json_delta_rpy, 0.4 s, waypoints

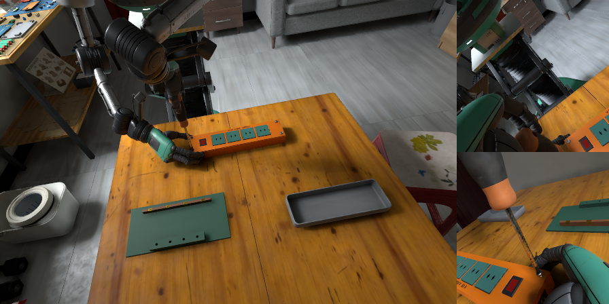R 468 48 704, -20 81 -55, 97 24 0, 68, tips 15 6 124, 24 91 125, 7 89 125, -10 43 56, -22 42 51. L 498 48 898, -5 -3 -100, 100 -1 -5, 24, tips 14 -27 124, 23 -66 125, 6 -67 126, -10 -43 56, -21 -38 54. Base. Camera 961 143 1237, -64 0 -77, 13 99 -10

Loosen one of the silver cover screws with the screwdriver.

{"right": {"position": {"x": -0.3, "y": 0.0, "z": 0.5}, "rotation": {"roll": 0.0, "pitch": 0.0, "yaw": 0.3}, "grip": 0.56, "thumb": {"thumb_x": 1.3, "thumb_y": 28.9, "thumb_z": -3.7}, "index": {"index_x": -0.6, "index_y": -16.0, "index_z": -0.3}, "middle": {"middle_x": -0.9, "middle_y": -16.0, "middle_z": -2.1}, "ring": {"ring_x": -0.2, "ring_y": -0.5, "ring_z": -0.2}, "little": {"little_x": 0.5, "little_y": -0.4, "little_z": 0.3}}, "left": {"position": {"x": -0.7, "y": -0.2, "z": -3.4}, "rotation": {"roll": 0.1, "pitch": -0.1, "yaw": 0.0}, "grip": 0.10, "thumb": {"thumb_x": 2.8, "thumb_y": -27.1, "thumb_z": -9.2}, "index": {"index_x": -1.7, "index_y": 12.0, "index_z": -4.0}, "middle": {"middle_x": -0.5, "middle_y": 15.2, "middle_z": -5.9}, "ring": {"ring_x": -0.2, "ring_y": -0.2, "ring_z": -0.5}, "little": {"little_x": 0.8, "little_y": 0.0, "little_z": 0.3}}, "base": {"forward": -0.1, "left": -0.1, "turn_left": 0.0}}
